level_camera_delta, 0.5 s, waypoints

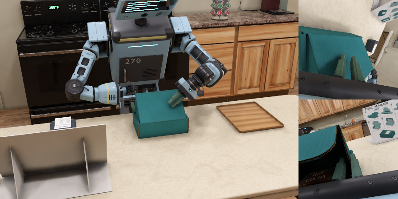R -81 715 1506, 16 2 -99, -99 4 -16, 14. L 93 671 1467, -74 65 -16, -63 -76 -13, 13. Base. Camera 1559, -1 40 91, 100 3 0

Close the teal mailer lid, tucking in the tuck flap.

R459495525504470503499 L500502501500500500501 B500500500
